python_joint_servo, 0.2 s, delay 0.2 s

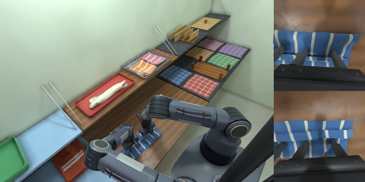R joints -42 85 -44 89 53 38 -15, 462 -62 20, -7 0 -100, -8 -100 0, 69. L joints 14 78 30 87 -74 53 -126, 478 87 21, -7 1 -100, 12 99 0, 70. Torso joints 590. Base. Camera 53 343 1013, 55 -48 -69, -72 -69 -10
right.servo_j([-0.726, 1.491, -0.775, 1.552, 0.933, 0.655, -0.257])
right.gripper.move(0.069)
left.servo_j([0.238, 1.355, 0.526, 1.511, -1.293, 0.925, -2.206])
left.gripper.move(0.070)
torso.move(0.590)
base.move(0.000, 0.000, 0.000)

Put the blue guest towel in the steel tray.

right.servo_j([-0.718, 1.500, -0.785, 1.524, 0.925, 0.672, -0.246])
left.servo_j([0.237, 1.363, 0.531, 1.480, -1.282, 0.935, -2.233])
